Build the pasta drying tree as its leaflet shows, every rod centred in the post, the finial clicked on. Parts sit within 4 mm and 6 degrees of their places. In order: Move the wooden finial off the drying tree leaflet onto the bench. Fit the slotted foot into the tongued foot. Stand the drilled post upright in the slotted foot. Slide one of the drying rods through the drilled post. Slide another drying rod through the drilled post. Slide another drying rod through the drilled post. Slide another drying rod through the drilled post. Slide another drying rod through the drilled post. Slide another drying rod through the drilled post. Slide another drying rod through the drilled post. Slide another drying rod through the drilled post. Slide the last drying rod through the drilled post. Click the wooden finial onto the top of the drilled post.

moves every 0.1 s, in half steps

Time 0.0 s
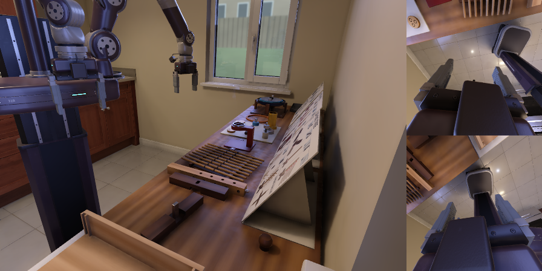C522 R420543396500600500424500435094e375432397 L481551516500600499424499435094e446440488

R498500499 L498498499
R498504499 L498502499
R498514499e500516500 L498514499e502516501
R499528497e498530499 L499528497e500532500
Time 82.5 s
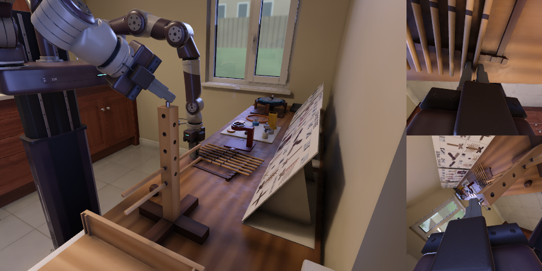C522 R484528376554559561442578476000e409453374 L493616473499600501442500419016e478490477

L498518499
hold
hold
hold
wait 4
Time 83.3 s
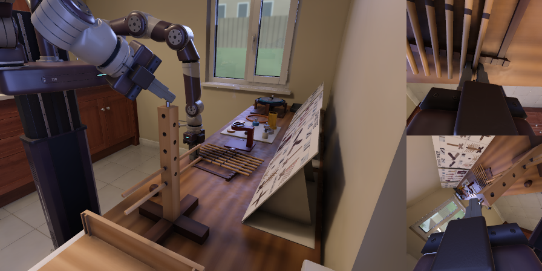C522 R484528376554559561442578476000e409453374 L493618473499600501442500419016e478492477

L498498499500500500484
hold
hold
hold
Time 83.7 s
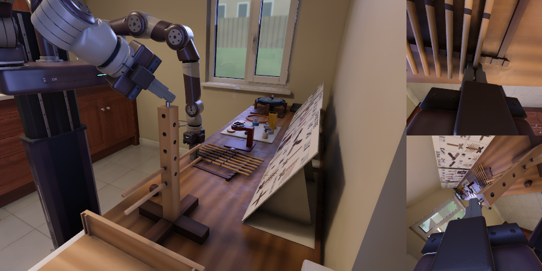C522 R484528376554559561442578476000e409453374 L492618473499600501442500419009e478492477

L500486500
L501462498
L504440493501508498500
L512430483501522498500
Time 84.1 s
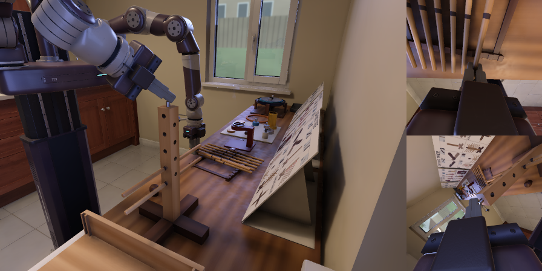C522 R484528376554559561442578476000e409453374 L493609472500600501438501421009e478485477

L519430475501532496500
L525436470501536496500
L525440470501538496500
L527442469500540494500
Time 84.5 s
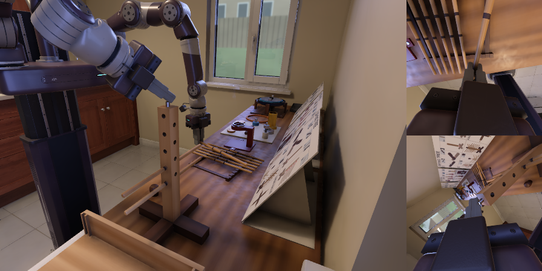C522 R484528376554559561442578476000e409453374 L499596466504600501420504440009e476473473

L525442468500540494500
L525442468502540494500
L525442468501540496500
L527442469501540496500
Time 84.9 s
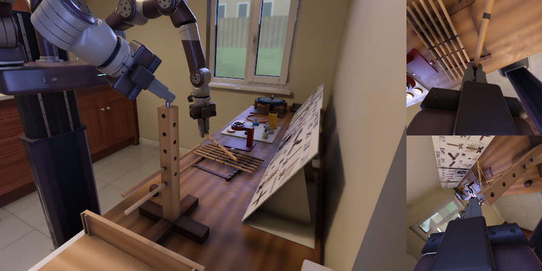C522 R484528376554559561442578476000e409453374 L504584459508600500406507466009e472464471

L525442468500538494500
L525444468500538494500
L525450470502540494500
L527454469502540494500
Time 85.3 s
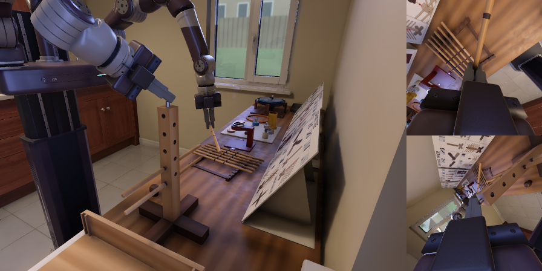C522 R484528376554559561442578476000e409453374 L510573453512599498401511495009e469457470

L525462468501538496500
L525470468499538496500
L525478470500540494500
L525482470500540494500
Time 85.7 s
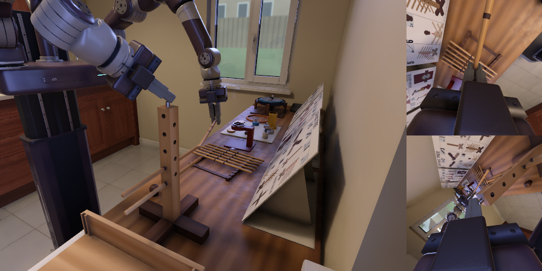C522 R484528376554559561442578476000e409453374 L515567446514599495404515524009e468455468

L525484470500536494500
L522486472500532494500
L518488477499528496500
L511490485501522498500
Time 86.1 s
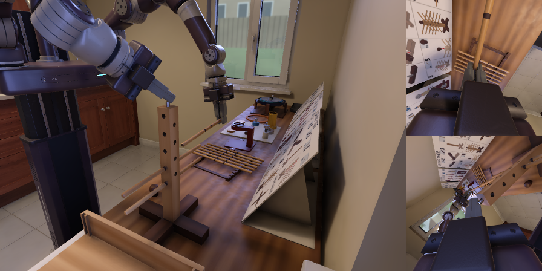C522 R484528376554559561442578476000e409453374 L520564441515598491412517545009e468456467

L505494491501512498500
L501496496499504497500
L500498500
hold
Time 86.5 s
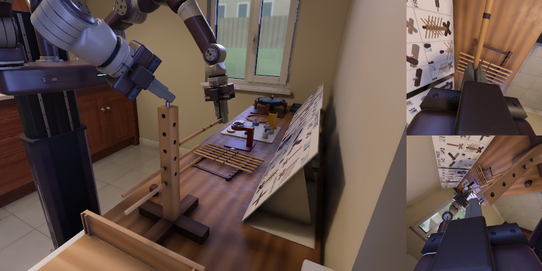C522 R484528376554559561442578476000e409453374 L520564440516598491414519548009e468457467

hold
L494498492
L490496486
L489496484
L491496484
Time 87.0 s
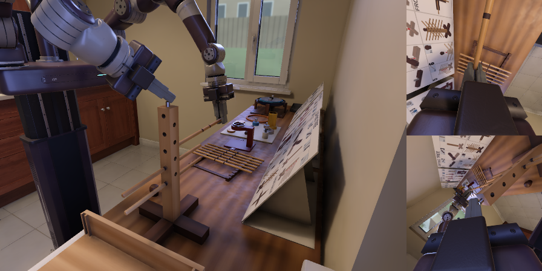C522 R484528376554559561442578476000e409453374 L519564438516598491414519547009e467456465

hold
L497498497
hold
hold
L495498496
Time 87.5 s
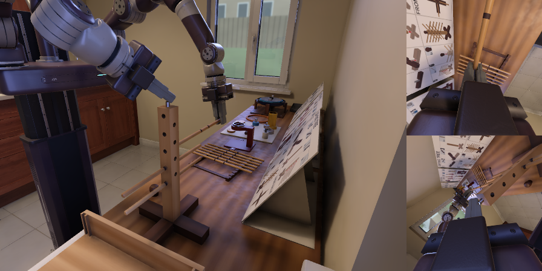C522 R484528376554559561442578476000e409453374 L518563436516598491414519548009e467456464

L492498491
L491498489
L491498489
hold
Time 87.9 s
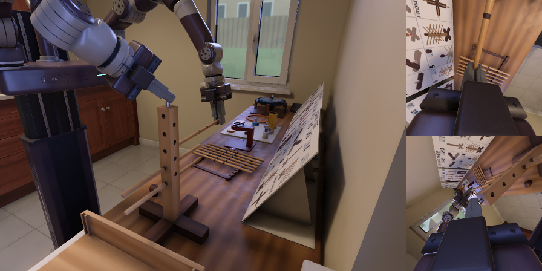C522 R484528376554559561442578476000e409453374 L517563434516598491414519548009e466456463

hold
hold
L489500484
L479500463
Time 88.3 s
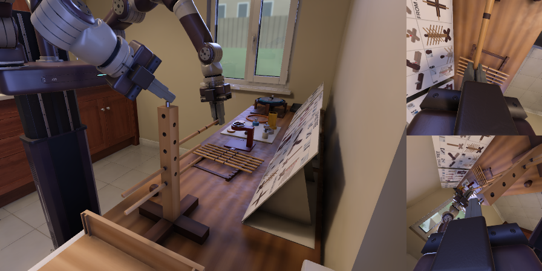C522 R484528376554559561442578476000e409453374 L516563433516598491414519548009e465456462

L472498453
L471498448
L471498448
L472500451
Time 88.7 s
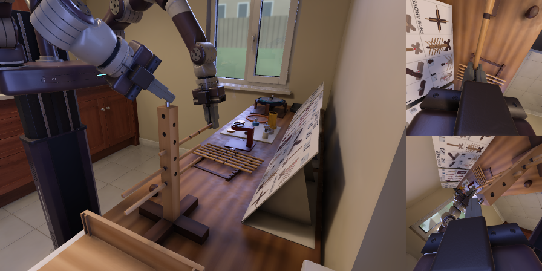C522 R484528376554559561442578476000e409453374 L510563422516598491414519548009e462456456

L472500451
L470500450
L471498448
L470498450
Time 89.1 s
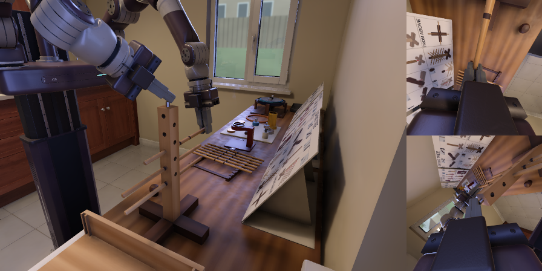C522 R484528376554559561442578476000e409453374 L504564412516598491414519548009e458458450

L470498450
L472500451
L477500456
L480498466
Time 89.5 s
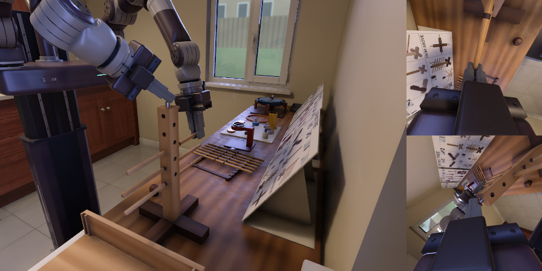C522 R484528376554559561442578476000e409453374 L499564401516598491414518548009e454460444

L489498482
L496498494
hold
hold
hold
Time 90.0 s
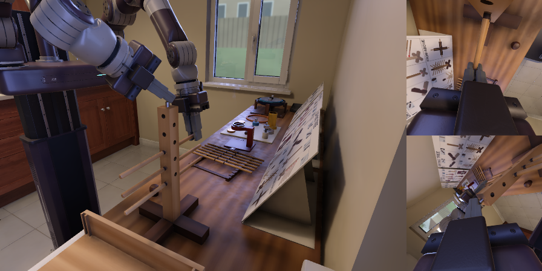C522 R484528376554559561442578476000e409453374 L497564399516598491414519548009e453461443

hold
hold
L501500504
hold
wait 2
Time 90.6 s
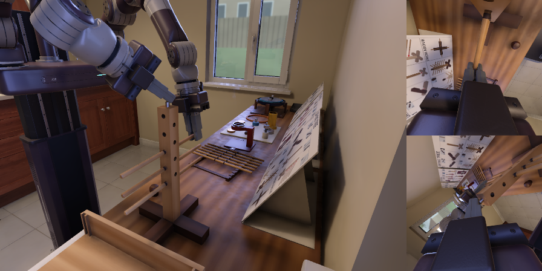C522 R484528376554559561442578476000e409453374 L497564399516598491414519548009e453461443

L499498502500500500510
L499498502500500500507
hold
hold
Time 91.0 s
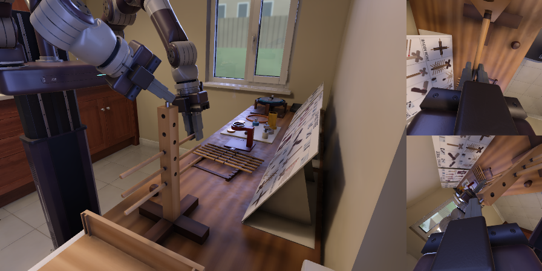C522 R484528376554559561442578476000e409453374 L497564399516598491414519548016e453461443

L497488503
L494466504
L489458526
L486468561
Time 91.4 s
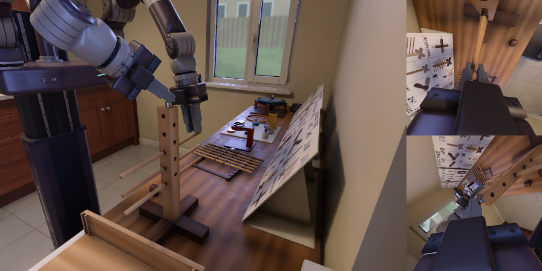C522 R484528376554558561442578476000e409453374 L496558403516598491414519548016e452456445

L487488590500496500500
L488508604499490502500
L493526597501480504500
L497538577501470504500
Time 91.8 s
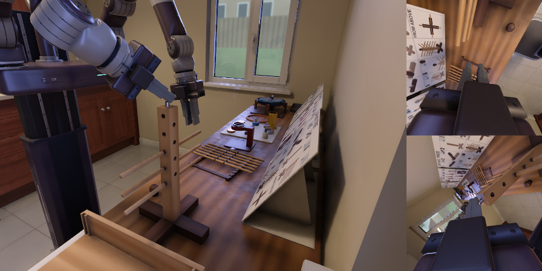C522 R484528376554559561442578476000e409453374 L494560422516598492409518538016e453448454

L500546563501464504500
L502548558500462506500
L502548556500462506500
L500548557500462506500
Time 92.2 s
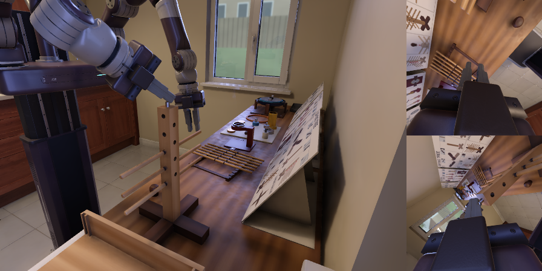C522 R484528376554558561442578476000e409453374 L495571434513599496402514512016e458452457

L500548557501462504500
L501548555499462504500
L503548554499462504500
L502546556498464506500
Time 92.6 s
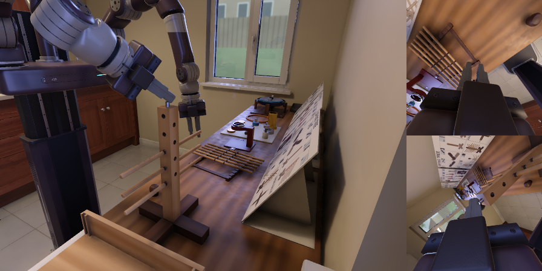C522 R484528376554559561442578476000e409453374 L495581445511599498402510485016e464459461

L501546555500464506500
L501546555501462504500
L501546553499462504500
Re504508501 L501548553499462504500e533538526
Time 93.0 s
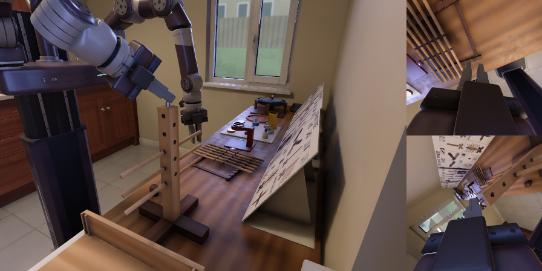C522 R484528376554559561442578476000e409453374 L495591457507600500409506458016e470467466

L501546553501464504500
L501546555501464504500
L501546555499462504500
L501546553498462506500
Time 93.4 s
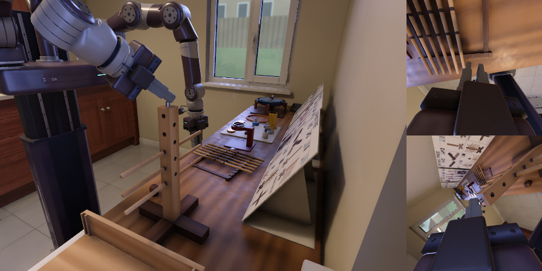C522 R484528376554559561442578476000e409453374 L496601468503600501424503435016e476475473

L502544549499466504500
L500540544499468504500
L499530535499474502500
L499522527499482502500
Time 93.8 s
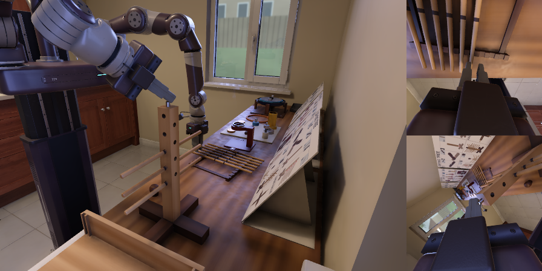C522 R484528376554559561442578476000e409453374 L496609477500600500440500420016e479483480

L501514517501488503500
L500504506
hold
L498498499
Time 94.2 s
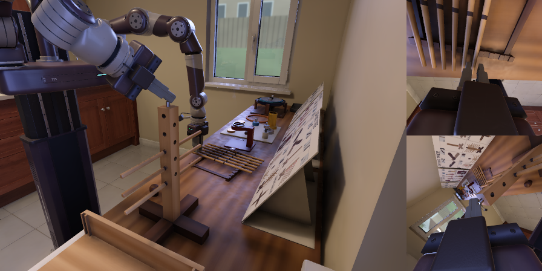C522 R484528376554559561442578476000e409453374 L496611478499600501442500418016e480485482

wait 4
L498498499
hold
hold
hold
L500514500
L500530500499500497500
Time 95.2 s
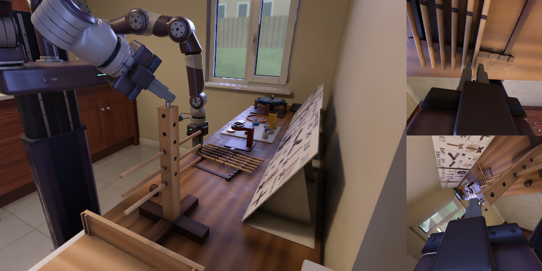C522 R484528376554559561442578476000e409453374 L496612478499600501442500418016e480486482

L500534500
L499528502
L499516502
hold
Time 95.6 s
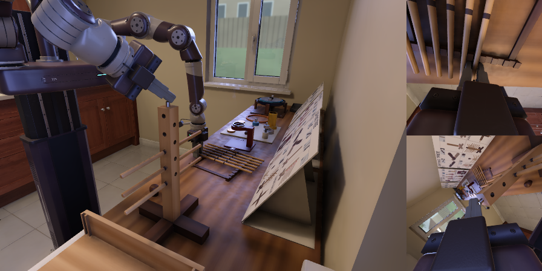C522 R484528376554559561442578476000e409453374 L496618478500600500442500418016e480492482

hold
L498498499
L498500499500502500484
hold
hold
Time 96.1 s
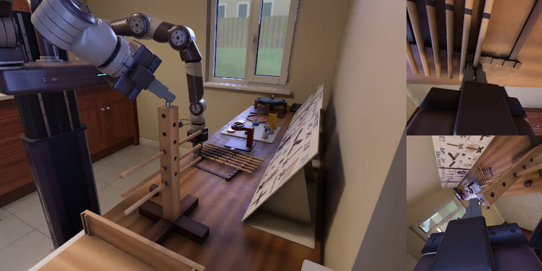C522 R484528376554559561442578476000e409453374 L496618478500600500442500419009e480493482

hold
L498494499
L498476499
L501454498500502500500
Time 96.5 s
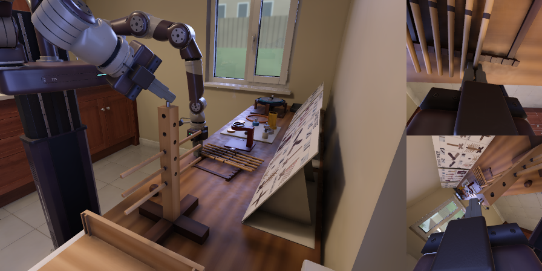C522 R484528376554559561442578476000e409453374 L496615478500600500442500419009e480491482

L506434489501512498500
L511424479501522496500
L516424472502530494500
L519428468502534494500
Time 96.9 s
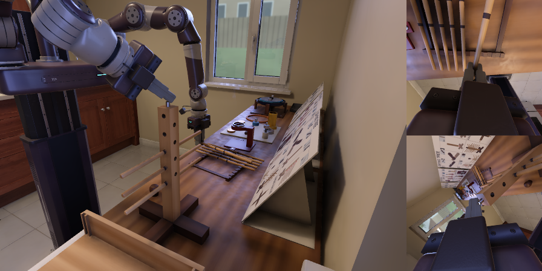C522 R484528376554559561442578476000e409453374 L499600474504600501429503430009e478477479

L522432467502536494500
L522432467500536494500
L520432467500536494500
L520432467502538494500
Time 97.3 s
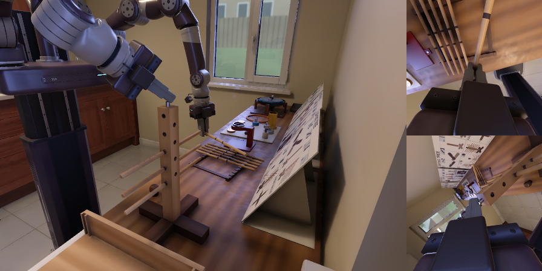C522 R484528376554559561442578476000e409453374 L504585467508600500413507451009e474465476

L520432467502536494500
L520432467502536494500
L520434467500536494500
L522434467500536494500
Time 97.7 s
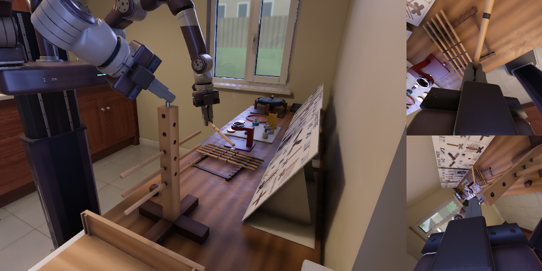C522 R484528376554559561442578476000e409453374 L508572460513599498403512477009e469455473

L519438468503536492500
L520444467503536492500
L520452467500536494500
L522458467500536494500
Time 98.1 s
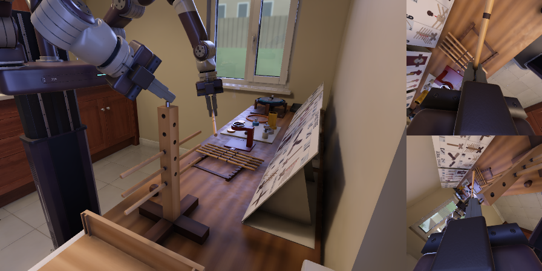C522 R484528376554559561442578476000e409453374 L513560453517598495401517503009e465448472

L522466467501536492500
L520474467501536492500
L520480467500536494500
L520482467500534494500
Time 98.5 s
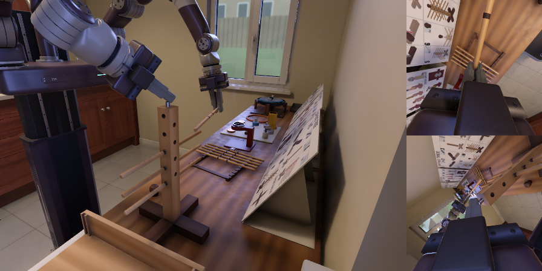C522 R484528376554559561442578476000e409453374 L517555446519598491407521529009e464447471

L518484470500532494500
L515486475500528494500
L510490482499520496500
L507492485499514496500
